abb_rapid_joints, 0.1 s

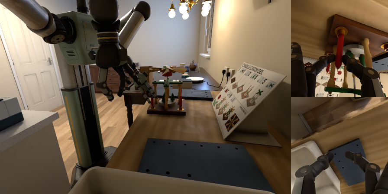R joints 122 56 -123 99 -81 17 45, 522 -384 241, 0 2 -100, 10 99 2, 23, tips 0 -21 145, 23 102 129, 0 19 147, -23 102 129. L joints 109 -16 -128 110 -73 -15 153, 472 7 109, 52 24 -82, -46 89 -4, 9, tips 0 13 145, 23 -86 142, 0 -14 146, -23 -91 138. Torso joints 763. Base. Camera 802 -737 371, -42 85 -32, 90 43 -5
T_ROB_R: MoveAbsJ [122.5,56.2,-123.2,98.8,-81.4,16.9,44.6], vmax, fine, tool0;
T_ROB_R: g_MoveTo 22.7;
T_ROB_R: Set_thumb [0.0,-21.3,145.2];
T_ROB_R: Set_index [23.0,102.3,129.4];
T_ROB_R: Set_middle [0.0,19.1,146.5];
T_ROB_R: Set_ring [-23.0,102.3,129.4];
T_ROB_L: MoveAbsJ [109.3,-16.4,-127.5,109.9,-73.4,-15.0,152.6], vmax, fine, tool0;
T_ROB_L: g_MoveTo 9.4;
T_ROB_L: Set_thumb [0.0,13.0,145.0];
T_ROB_L: Set_index [23.0,-86.2,141.7];
T_ROB_L: Set_middle [0.0,-14.1,146.3];
T_ROB_L: Set_ring [-23.0,-91.5,138.3];
Set_torso [763.2];
Set_base [0.0,0.0,0.0];

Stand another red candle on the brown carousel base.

T_ROB_R: g_MoveTo 22.6;
T_ROB_R: Set_thumb [0.0,-21.1,145.8];
T_ROB_R: Set_index [23.0,102.9,129.5];
T_ROB_R: Set_middle [0.0,18.6,146.9];
T_ROB_R: Set_ring [-23.0,103.0,129.5];
T_ROB_L: MoveAbsJ [109.0,-16.5,-127.7,109.8,-73.4,-15.2,152.7], vmax, fine, tool0;
T_ROB_L: g_MoveTo 0.0;
T_ROB_L: Set_thumb [0.0,8.2,142.9];
T_ROB_L: Set_index [23.0,-90.9,137.7];
T_ROB_L: Set_middle [0.0,-5.8,143.2];
T_ROB_L: Set_ring [-23.0,-91.3,138.8];
Set_base [0.2,-0.1,0.0];
